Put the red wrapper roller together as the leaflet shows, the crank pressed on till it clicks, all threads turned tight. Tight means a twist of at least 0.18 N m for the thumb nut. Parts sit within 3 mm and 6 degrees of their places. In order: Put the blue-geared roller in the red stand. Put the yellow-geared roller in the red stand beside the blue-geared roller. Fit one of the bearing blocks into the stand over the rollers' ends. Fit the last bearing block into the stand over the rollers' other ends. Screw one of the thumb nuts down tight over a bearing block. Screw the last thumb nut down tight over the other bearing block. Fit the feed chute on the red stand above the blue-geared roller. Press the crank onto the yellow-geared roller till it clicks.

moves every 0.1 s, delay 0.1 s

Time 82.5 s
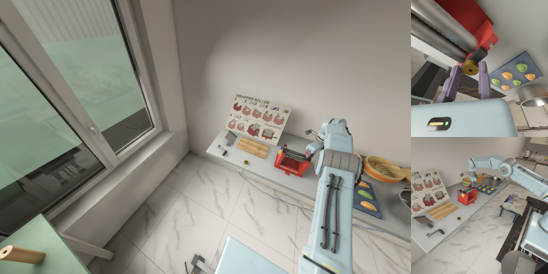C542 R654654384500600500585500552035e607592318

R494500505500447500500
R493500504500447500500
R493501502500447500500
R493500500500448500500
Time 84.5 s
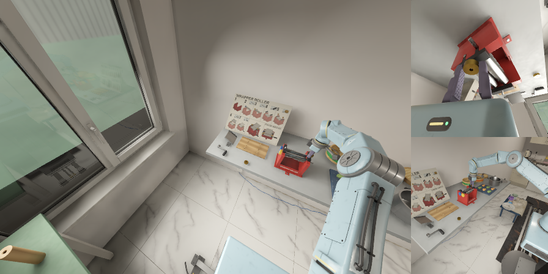C542 R648654380500600501420500440027e614581308

hold
hold
R499500501500512500500
R498500502500526500500
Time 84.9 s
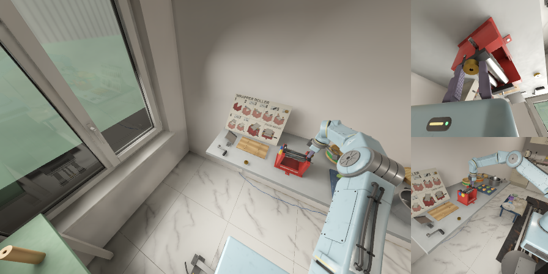C542 R648654380500600501419500442027e614581309

R498500504500539500500
R498500505500548500500
R499500506500552500500
R500500506500553500500
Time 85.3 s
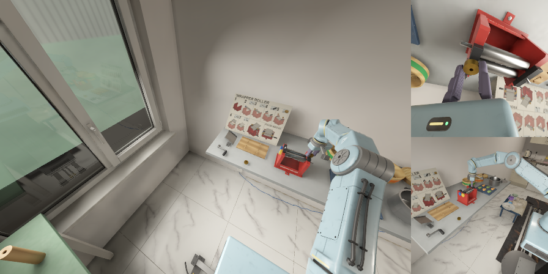C542 R648654382500600501400500491027e611582311

R502500505500553500500
R502500505500551500500
R502500503500539500500
R501500502500526500500
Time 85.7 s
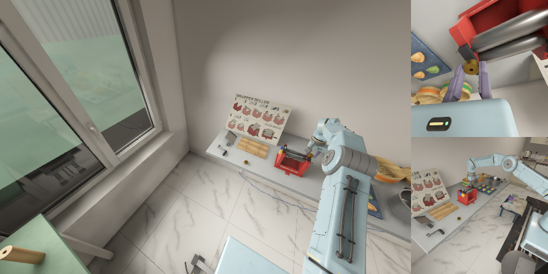C542 R649654384500600500428500570027e608585315

R500500501500519500500
R500500501500517500500
R500500501500517501500
R501500501500520501500
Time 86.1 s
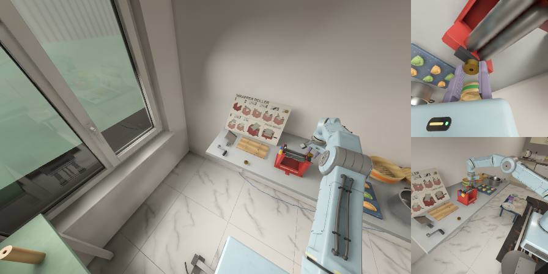C542 R650654385501600500453500588027e607587316

R502500501500532500500
R504500501501545500500
R504500500501551500500
R504500499501551501500
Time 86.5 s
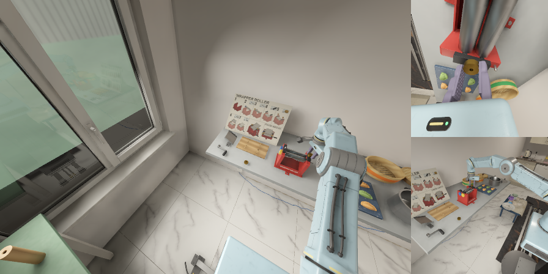C542 R651654385501600500495500600027e607590317

R502500499500537501500
R501500499500524500500
R500500499500519500500
R500500499500518500500
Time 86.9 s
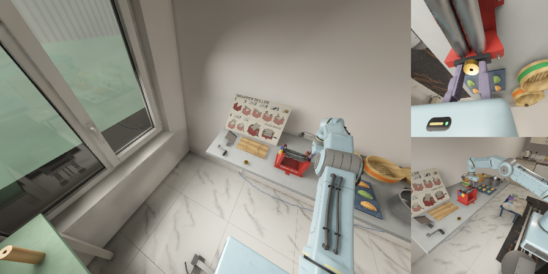C542 R653654384500600500555500584027e606592318

R500500499501517500500
R500500499501520501500
R501500497500533501500
R502500495500546500500
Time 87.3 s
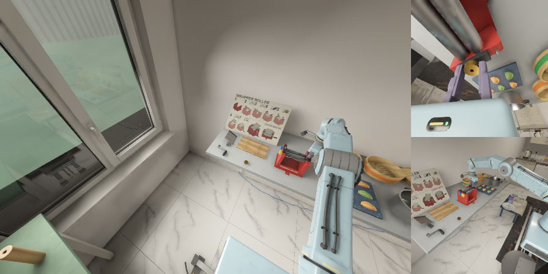C542 R653654384500600500578500562027e606591318

R502500493500551500500
R499500500500487500500
R497499504500464500500
hold
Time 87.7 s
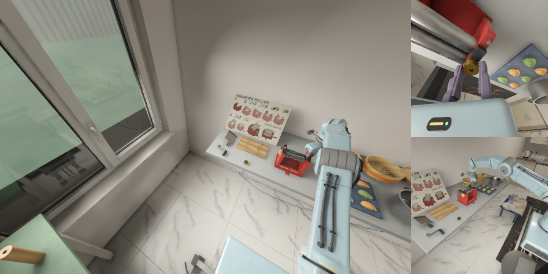C542 R654654383500600501592500539027e605591319

hold
hold
R500499500500507500490
R500499499500514500500
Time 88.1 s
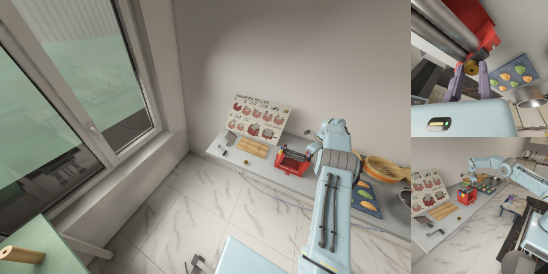C542 R654654384500600500587500549027e606591319

R500499499500511500500
hold
hold
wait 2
R500500500500501500510
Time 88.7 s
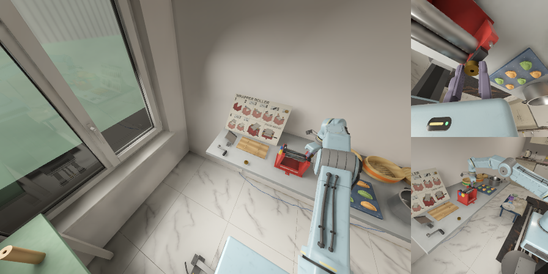C542 R654654383500600500593500537026e605591319

hold
hold
hold
hold
R501500500
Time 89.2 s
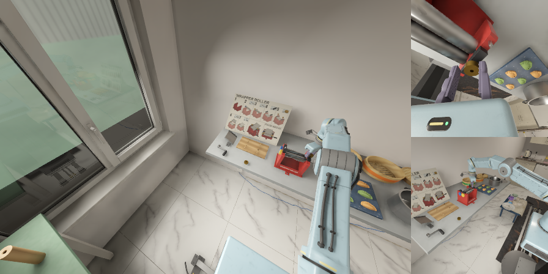C542 R654654383500600500593500536036e605592319

R502497500
R502492500
R497485500500496500500
R490478499500489500500
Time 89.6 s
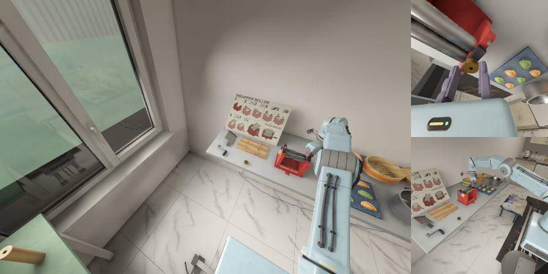C542 R655652383500600500593500537036e606592319

R480479499500479500500
R469486498500468500500
R461494498500461500500
R458500497500458500500
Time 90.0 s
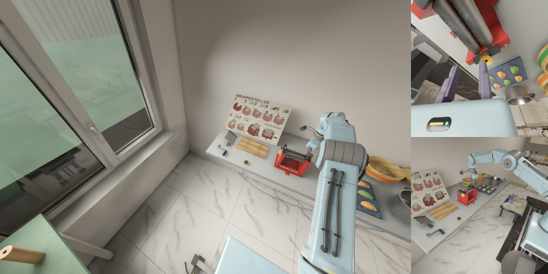C542 R644644383500600501572500569036e600580317

R459506497499459500500
R459508498499460500500
R467506499500468500500
R479504499500480500500
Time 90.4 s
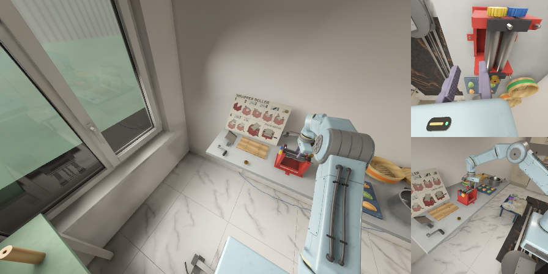C542 R626647381500600500519500598036e591567314

R491502499500491500500
hold
R500500500
hold
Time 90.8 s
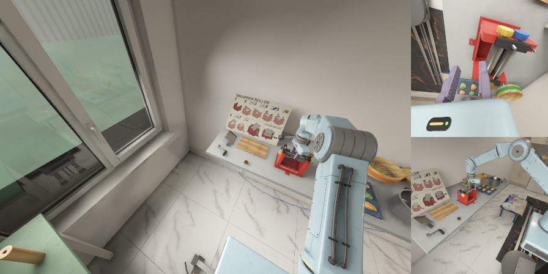C542 R622647381500600501506499600036e589564313

hold
B500504500
B500516500
B500531500
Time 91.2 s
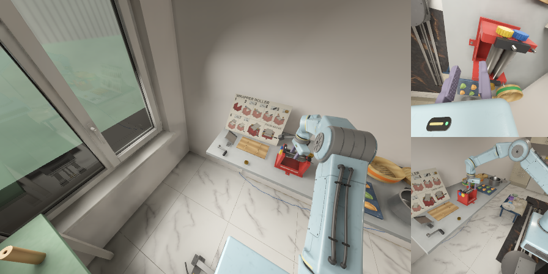C542 R622648381500600501506499600036e589565313

B500543500
B500549500
B500549500
B500541500
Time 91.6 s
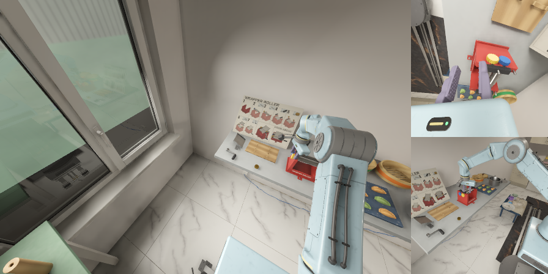C542 R622648381500600501506499600036e589565313

B500528500
B500512500
hold
hold
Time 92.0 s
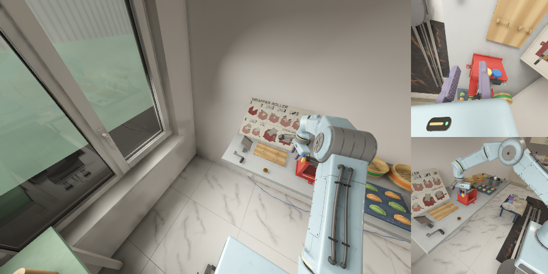C542 R622647381500600501506499600036e589565313

hold
hold
hold
hold
R493505500500493500500
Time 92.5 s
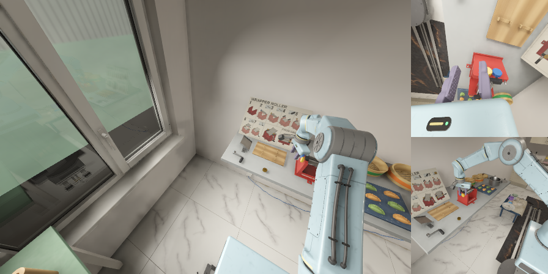C542 R622648381500600501506499600036e589565313

R484512500500484500500
R471521499499472500500
R462528499499462500500
R457532499500458500500
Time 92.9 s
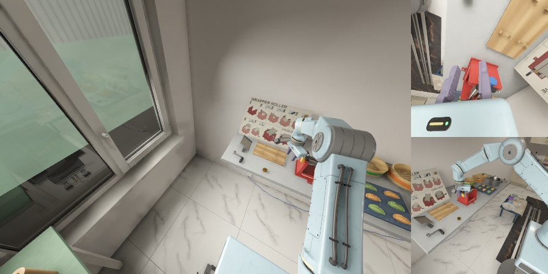C542 R617651381500600501489499599036e587564314

R457532498500458500500
R459531499500461500500
R464530499500465500500
R477525499499476500500
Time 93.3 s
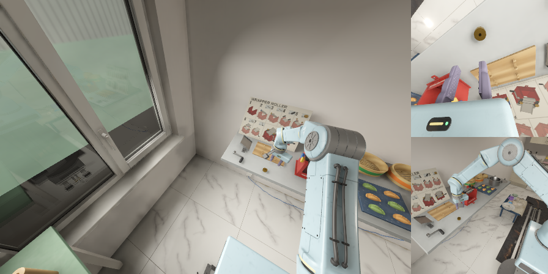C542 R597667380500600500427500569036e584566316

R487521499499487500500
R495514500500495500500
R499509500
R501504500
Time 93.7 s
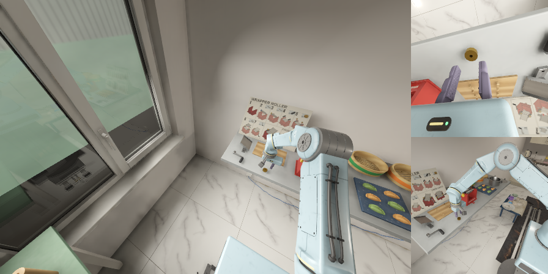C542 R590676380500600499413500549036e583571319

hold
R500500500
hold
hold
R500505500
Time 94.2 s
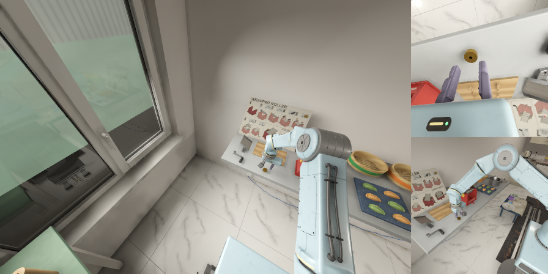C542 R590677380500600500413500549036e583571320

R500511500
R500516500
R500518499500500500497
R502515499
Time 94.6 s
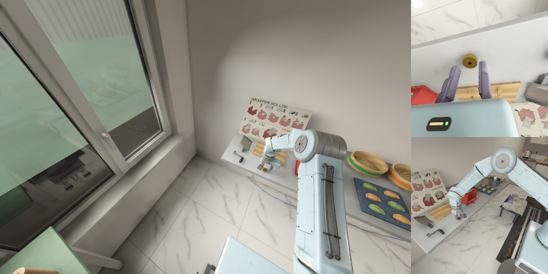C542 R590682380500600500413500549036e583574321

R503510498
R503506499
R501502499
hold
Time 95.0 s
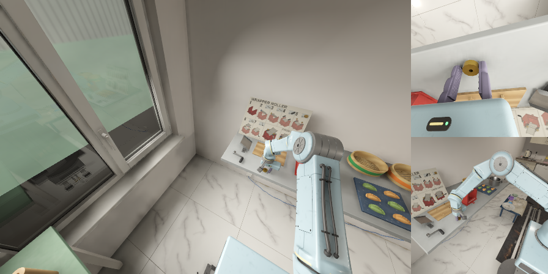C542 R591686379500600500413500549033e584577322

R500500500
R500500500500500500467
hold
hold
hold
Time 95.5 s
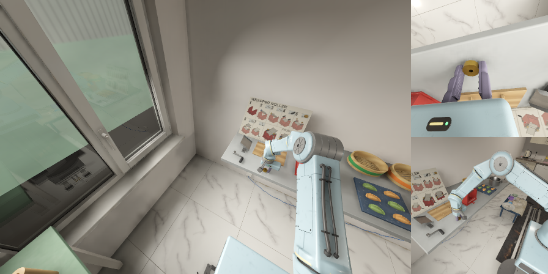C542 R591686379500600500413500549028e584577322

hold
hold
hold
hold
R500494500
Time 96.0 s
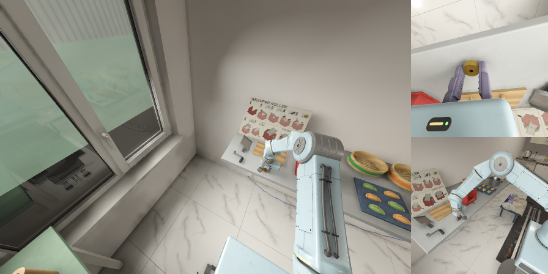C542 R591686379500600500413500549026e584577322

R502486500500497500500
R513476500500484500500
R524471500500471500500e526488484
R532470500500463501500e534491481
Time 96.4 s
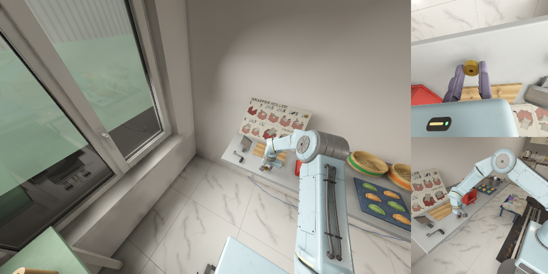C542 R593681379500600500408500540026e586574320

R533472500500460500500e531495482
R533474500500458500500e527497483
R534475500500458500500
R534475499500459500500
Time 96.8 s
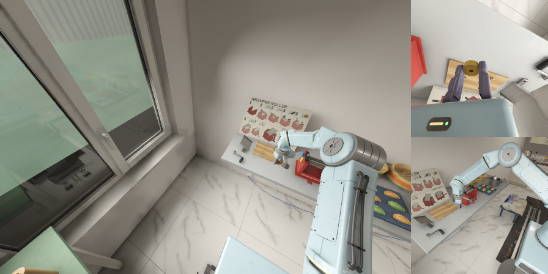C542 R607668379500600500402500481026e600571312

R533477499500461500500
R532479500500462500500
R533481500500462500500
R533483500500463500500
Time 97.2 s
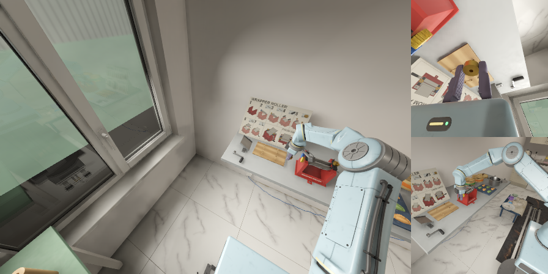C542 R620659379500600500425500434026e609571307

R533484500500463500500
R533484500499463500500e516513495
R533485500499463500500e521519494
R533488500500465500500e521522495
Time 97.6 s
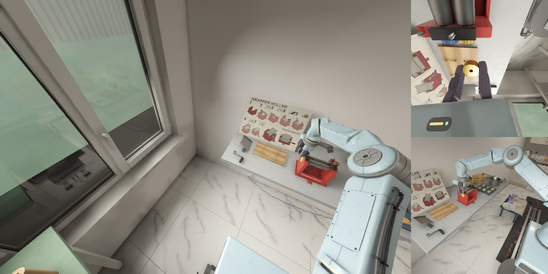C542 R636650380500600500480500402026e616575304

R529493499500470501500e514520498
R520499499500477500500e508515502
R511504501500486500500e503510502
R503507500
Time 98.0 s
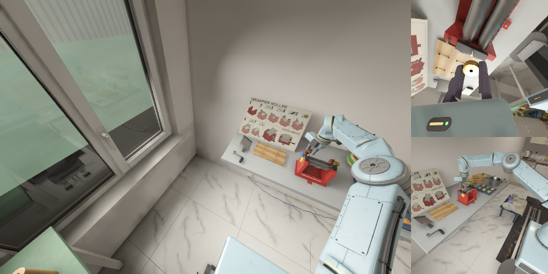C542 R649647379500600500525500403026e622584303

R500507500
R500505500
hold
R499501500
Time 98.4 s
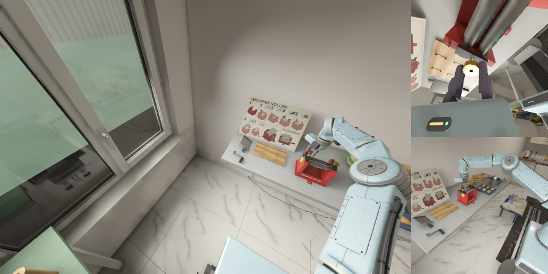C542 R650650380500600500528500404026e623586304

hold
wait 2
R500500500
R500503501501500500500
R499505501501504500500
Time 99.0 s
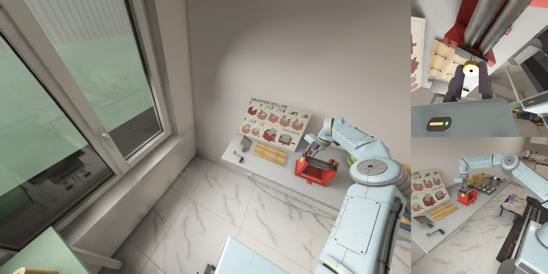C542 R650650380500600500528500404026e623586304

R498505500500511500500
R498504500500516500500
R498505500500518500500
R498505500500518500500
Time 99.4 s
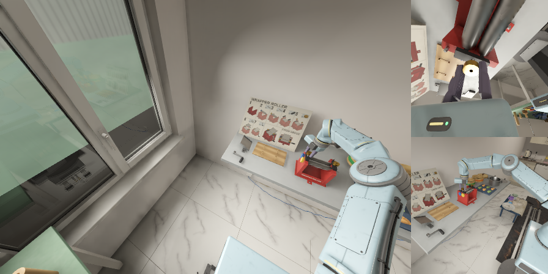C542 R649652380500600500514500401026e623586304

R497505501500518500500
R498503501500514500500
hold
R499502500
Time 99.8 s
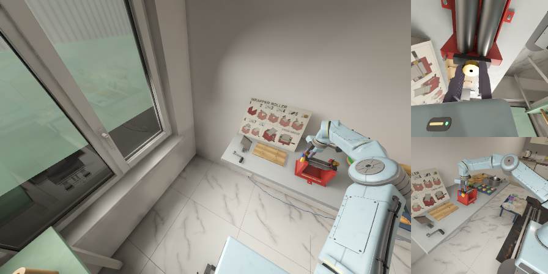C542 R648654380500600500488500401026e623586304

hold
hold
R498501501500513501500
R497500501500528501500
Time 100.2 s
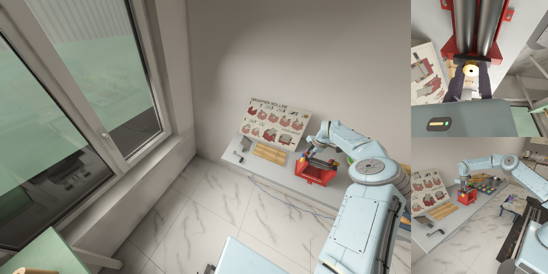C542 R648654380500600500484500401026e623586304

R496500502500538500500e489493507
R496500504500546500500e485493509
R496500505500550500500
R497500505500551500500
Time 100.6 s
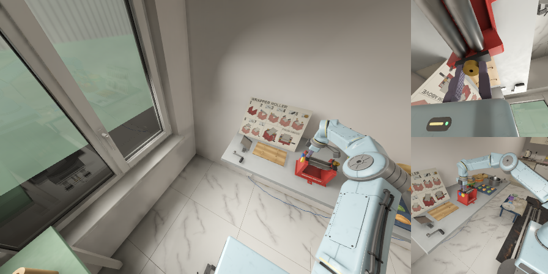C542 R647654381499600500437500422026e619583306

R498500506500551500500
R499500506500552500500
R500500506500552500500
R501500506500553501500
